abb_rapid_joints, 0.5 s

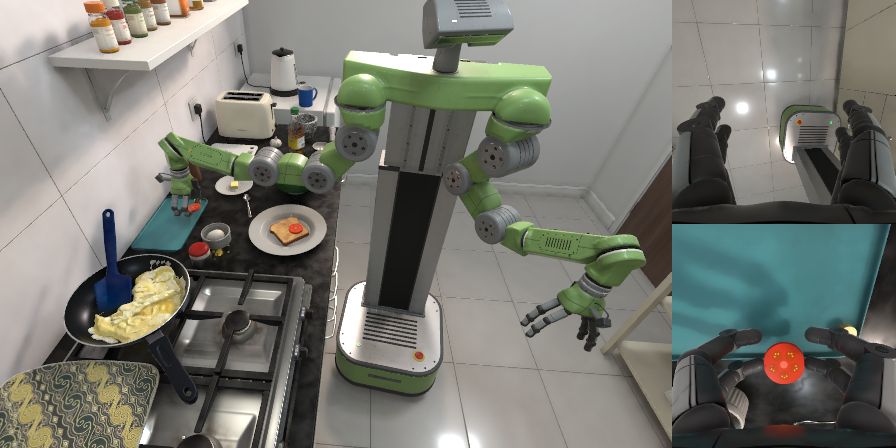R joints 90 38 38 26 138 122 -140, 85 -794 35, 1 -5 -100, -99 -13 0, 41, tips 18 -29 130, 18 29 131, -18 30 132, -18 -31 132. L joints 41 -38 90 70 123 163 169, 379 371 71, 19 -16 -97, 7 -98 17, 126, tips 18 74 147, 18 -74 147, -18 -74 147, -18 74 147. Torso joints 590. Base. Camera 992 -84 848, -75 -14 -65, -20 98 2
T_ROB_R: MoveAbsJ [89.7,38.3,37.6,26.1,138.2,122.5,-139.7], vmax, fine, tool0;
T_ROB_R: g_MoveTo 41.5;
T_ROB_R: Set_thumb [18.3,-28.8,130.4];
T_ROB_R: Set_index [18.4,28.7,130.7];
T_ROB_R: Set_middle [-18.4,30.1,131.7];
T_ROB_R: Set_ring [-18.4,-30.6,131.6];
T_ROB_L: MoveAbsJ [40.7,-38.2,89.6,69.8,123.0,162.8,168.9], vmax, fine, tool0;
T_ROB_L: g_MoveTo 126.1;
T_ROB_L: Set_thumb [18.4,74.0,146.6];
T_ROB_L: Set_index [18.4,-74.1,146.5];
T_ROB_L: Set_middle [-18.4,-74.1,146.5];
T_ROB_L: Set_ring [-18.4,74.1,146.5];
Set_torso [590.4];
Set_base [0.0,0.0,0.0];

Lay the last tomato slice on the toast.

T_ROB_R: MoveAbsJ [89.8,38.4,37.2,26.2,138.3,122.3,-139.7], vmax, fine, tool0;
T_ROB_R: g_MoveTo 41.6;
T_ROB_R: Set_thumb [18.3,-29.4,130.6];
T_ROB_R: Set_index [18.4,29.0,130.8];
T_ROB_R: Set_middle [-18.4,26.1,129.7];
T_ROB_R: Set_ring [-18.4,-25.5,129.6];
T_ROB_L: MoveAbsJ [40.7,-37.9,88.6,70.4,123.3,162.5,169.2], vmax, fine, tool0;
Set_torso [605.0];
Set_base [0.0,0.1,0.0];
